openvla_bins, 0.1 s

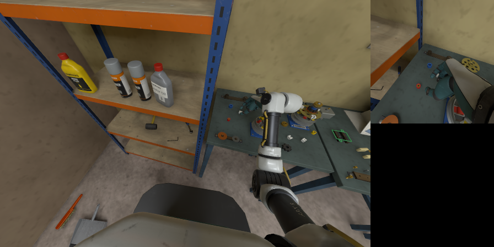R 315 -73 682, -44 47 76, 25 -75 61, 17, tips 15 25 124, 15 69 126, 6 43 74, -10 40 66, -22 39 59. Base. Head 9 51. Camera 604, -1 -61 -79

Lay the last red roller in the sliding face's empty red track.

120 133 140 129 127 130 45 128 128 128 128 128 128 128 128 128 128 128 128 128 128 128 128 128 128 128 128
